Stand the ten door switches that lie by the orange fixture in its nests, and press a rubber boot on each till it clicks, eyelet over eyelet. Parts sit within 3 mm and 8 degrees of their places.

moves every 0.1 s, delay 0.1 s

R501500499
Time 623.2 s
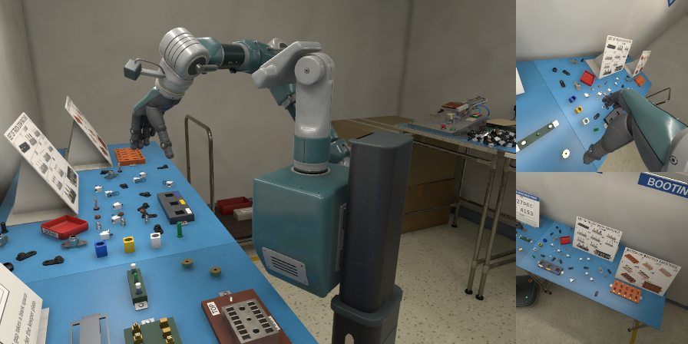C518 R443554446501600500423500564096t515488623i521606624m504606625r487607622l472604602e510511498

R501498499
R501494499e500495500
R500489499e499489500
R500484499e499483500
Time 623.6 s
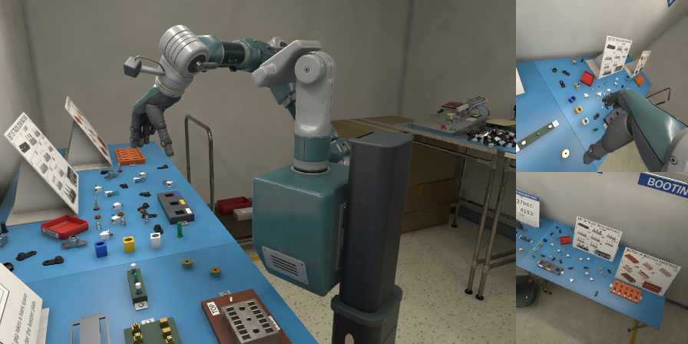C518 R444552446501600500423501564096t515488623i521606624m504606625r487607622l472604602e511510498

R500480498e499480500
R501475498e500478500
R501472499e501477499
R501475499e501478500
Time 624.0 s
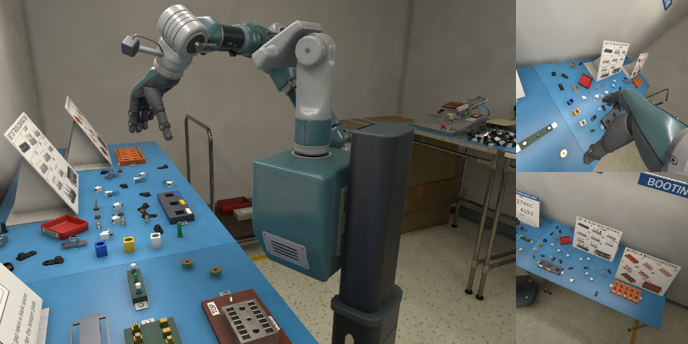C518 R443543446501600500423501564096t515488623i521606624m504606625r487607622l472604602e510502498

R501478499e500479500
R500481499e499480501
R500480499e499479501
R501478499e499478500
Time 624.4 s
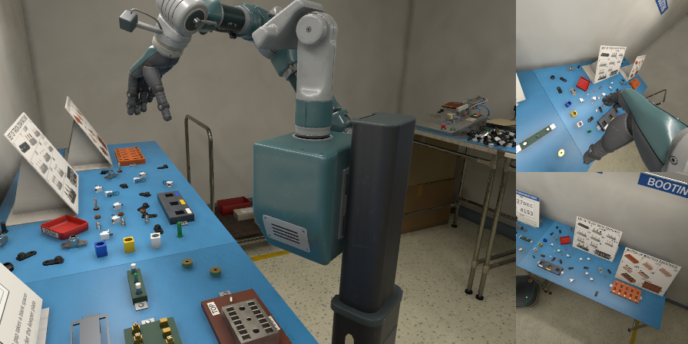C518 R443533446501600500423501564096t515488623i521606624m504606625r487607622l472604602e511493498

R501477498e500478500
R501477498e500479500
R500479499e500479500
R500479499e500479500
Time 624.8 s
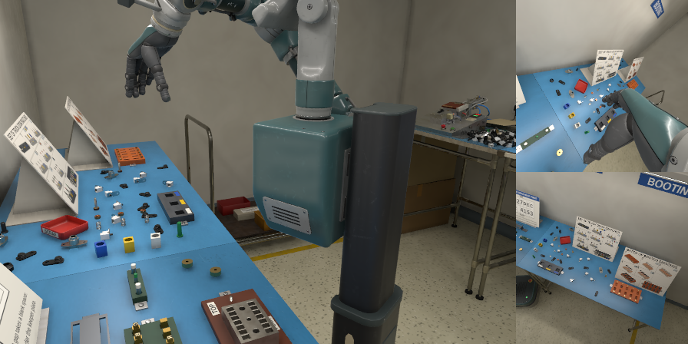C518 R444524446501600500423501564096t515488623i521606624m504606625r487607622l472604602e511484498

R501480499e499479501
R501478499e499479501
R501479499e500479501
R501479499e500479500
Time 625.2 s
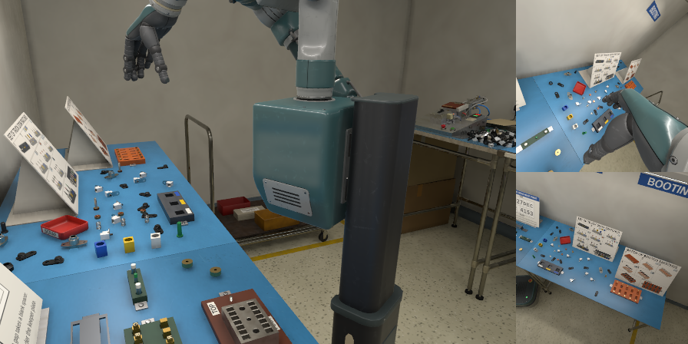C518 R443515446501600500423501564096t515488623i521606624m504606625r487607622l472604602e511475498

R501479498e500479500
R500479498e499479500
R500479498e499479500
R500481499e499479501
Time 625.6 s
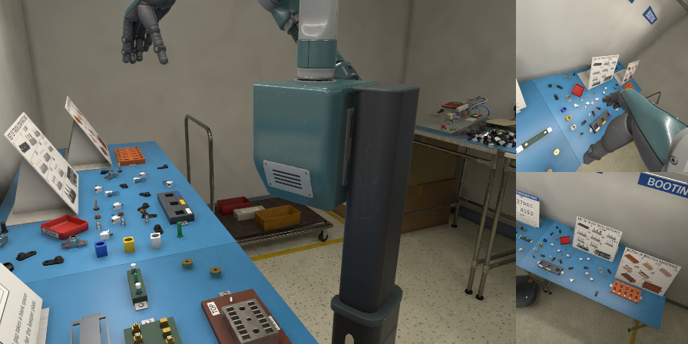C518 R443506446501600500423501564096t515488623i521606624m504606625r487607622l472604602e511466498

R501485499e499480502
R501490499e499487502
hold
hold
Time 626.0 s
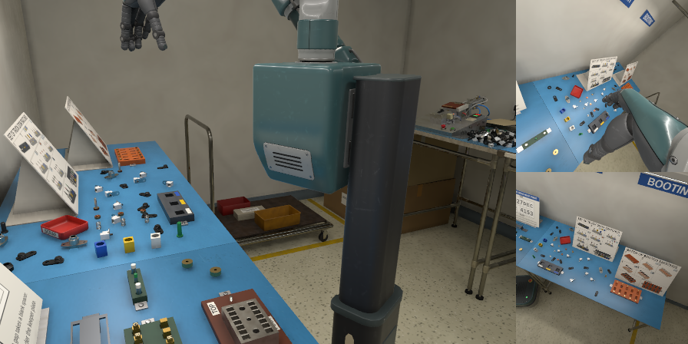C518 R443501446501600500423501564096t515488623i521606624m504606625r487607622l472604602e510458498

hold
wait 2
Ri499500500m500493500r500499500
Ri497500500m500467494r500480501l501492504
Ri495500500m501445473r501448487l503463506
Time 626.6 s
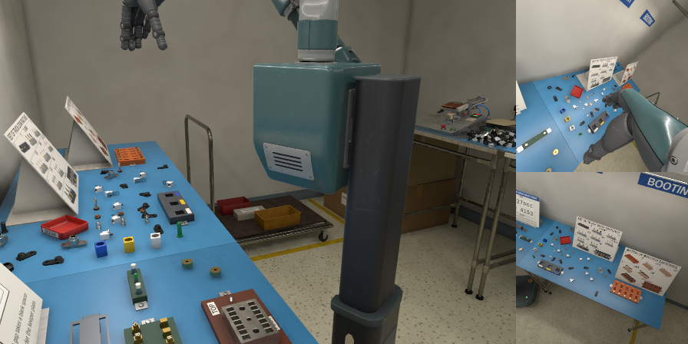C518 R443500446501600500423501564096t515488623i521606624m504605625r487606622l472604602e510458498

Ri495500500m502450457r502438457l507439486
Rm502474461r502460447l506448460
Rl504475456
Rm500498493r501499488
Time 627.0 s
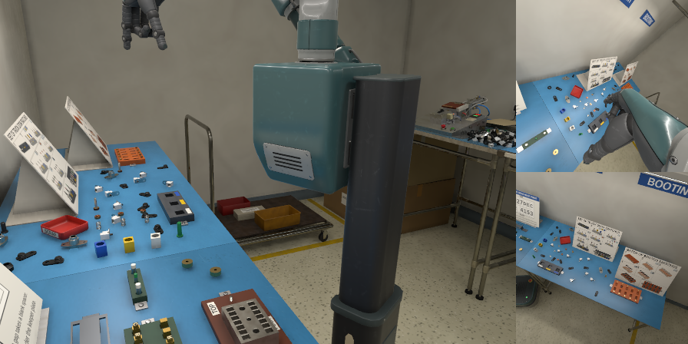C518 R443500446501600500423501564072t515488623i515605624m506545585r489540582l478542589e510458498

Rm500499495r500500498
Rr500500498
Rr500500498l501500498
Rr500500498
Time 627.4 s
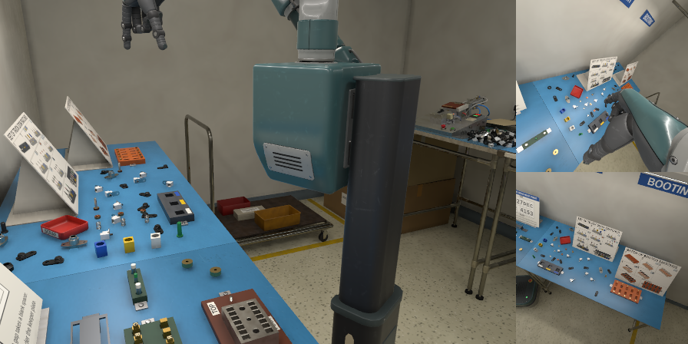C518 R443500446501600500423501564072t515488623i515605624m506543575r490540569l479539563e510458498

Rr500500498l500500498
hold
Rl500500499
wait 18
R493516505499503502500t500503501i500492502
R484533513497505504500t500508502i500486502
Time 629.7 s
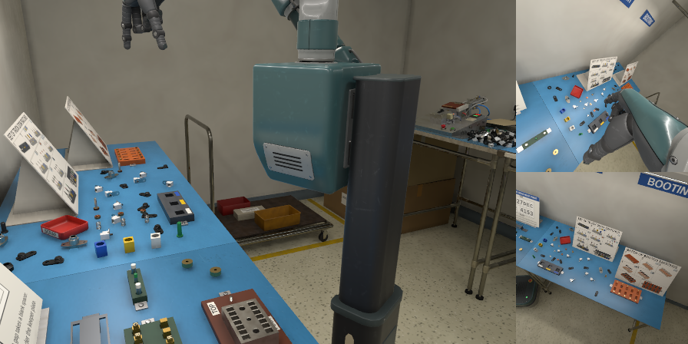C518 R443501446500600500423500564071t515488623i515605624m506543574r490540566l479539560e510458498

R477547519495507505500t500511501i500484501
R475554521494508505500t500512501i500489500
R475558520495509505500t500510500i500490500
R476558519495509506500t500510500i500488500e483522512
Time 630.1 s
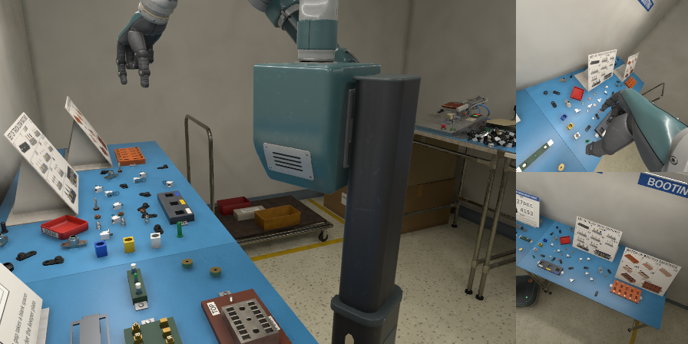C518 R433521454493600493430501572049t515501625i515587625m506543574r490540566l479539560e505465505

R476558518496508506500t500510500i500489500e483523511
R477558518496508506500t500509500i500490500e481526510
R477559519496508506500t500509500i500495500e480530509
R476559519496508506500t500509500i500496500e480532508
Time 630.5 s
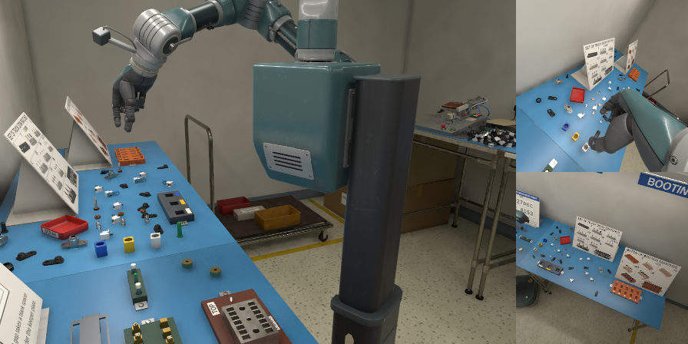C518 R422546462484598488440500580031t515512625i515574626m506543574r490540566l479539560e497475510

R477559519496508506500t500509500e480534506
R477559518496508507500t500508499i501488498m500500499r500500499l500501499e479545510
R478560518497508507500t500501500i500499500m500501500r500501500e480555513
R478560518497507506500t500501500e483564514
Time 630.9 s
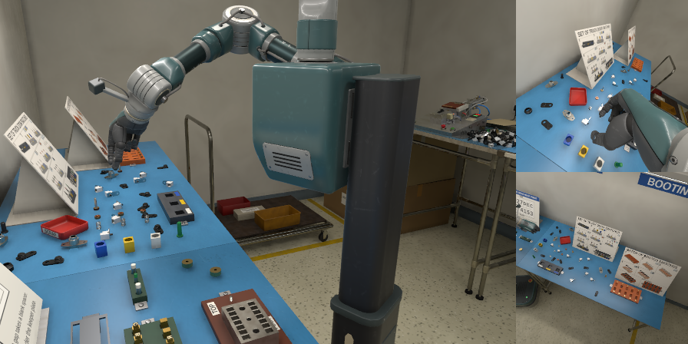C518 R412571470474595484449500586017t515523624i516566625m506543574r490540566l479539560e489490513

R478560518497507506500m500500501r500500501e487563510
R478559518497508507500e491566507
R481554515498507506500e495561504
R484547513499506505500
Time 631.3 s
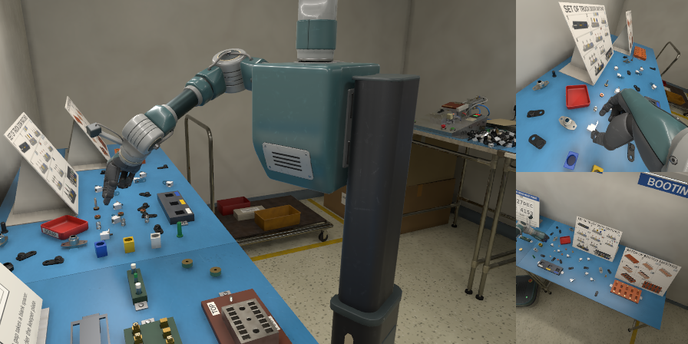C518 R402596477465592483458501591019t515523625i515570626m506544575r490540566l478540559e483516517

R488535510499504504500e501544499
R492525507500503503500e503537500
R497516505500502502500e502523500
R499510501e500511498
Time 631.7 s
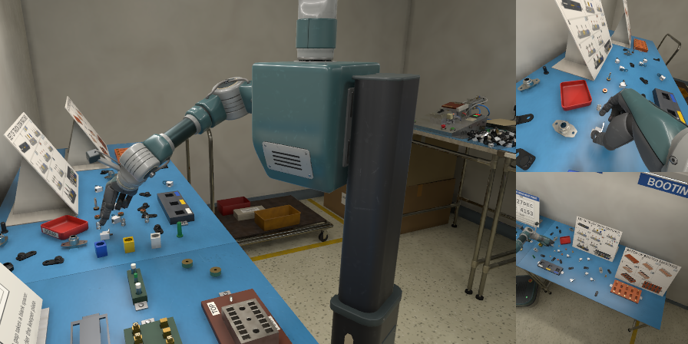C518 R398611481460590484463500593019t515523625i515570626m506543575r490540566l478540559e483535517

R500505499
R500502499
hold
hold
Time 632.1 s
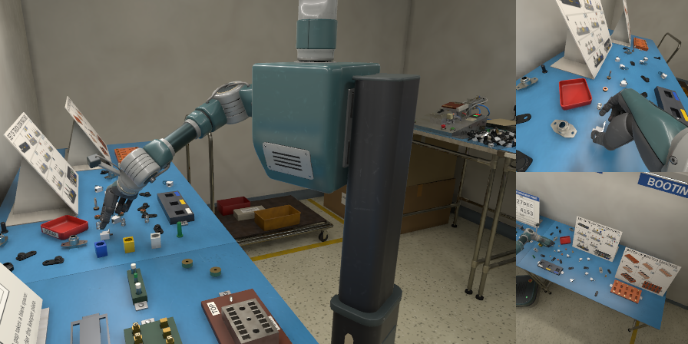C518 R397613481459590484463500593019t515523625i515570626m506543575r490540566l478540559e483538517

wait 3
R501499498
hold
R501499498
hold
hold
R503502497
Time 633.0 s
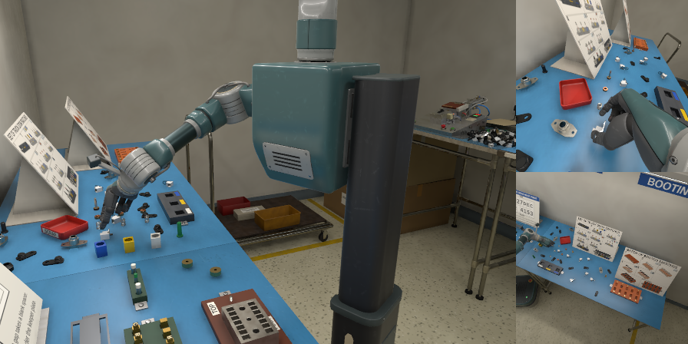C518 R398613481459590484463500593019t515523625i515570626m506543575r490540566l478540559e483538517

R504506495500501500500e502513499
R503513495e503521498
R502519498e503522497
R501517499e503519497
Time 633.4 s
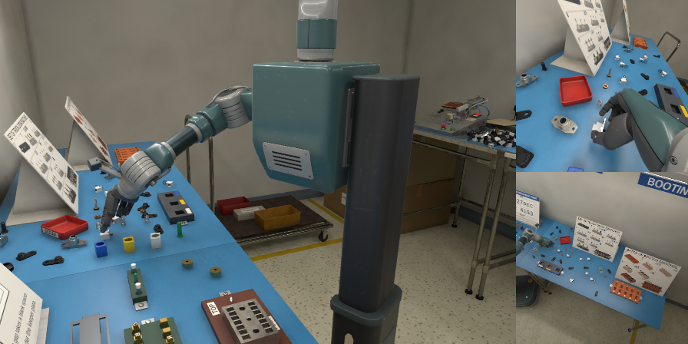C518 R399615480459590484464500593019t515523625i515570626m506543575r490540566l478540559e484542517

R501511499e503514498
R500505499e502508499
hold
hold
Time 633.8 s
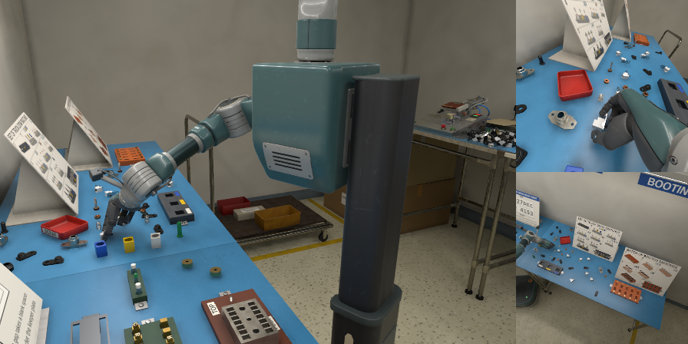C518 R399621480459590484464500593019t515523625i515570626m506543575r490540566l478540559e485548516

R501499499
Rt500504500i500497500
Rt500507500i500494500
hold
Rt500506500i500494500
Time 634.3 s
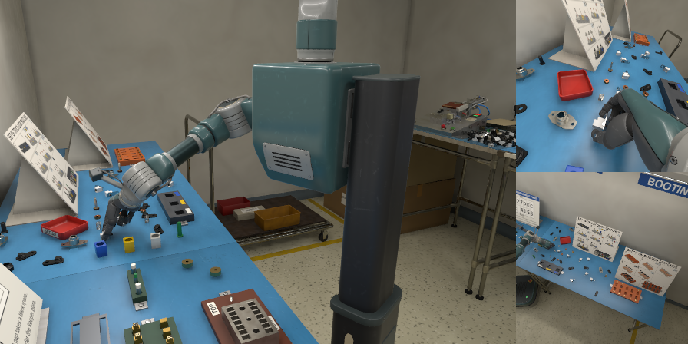C518 R399621480459590484464500593014t515526625i515568626m506543575r490540566l478540559e485548516

Rt500505500i500494500
Rt499505500i500494500
Rt500505498i501494498m500500499r500500499
Rt501511496i502489496m500500497r500500497l500500498
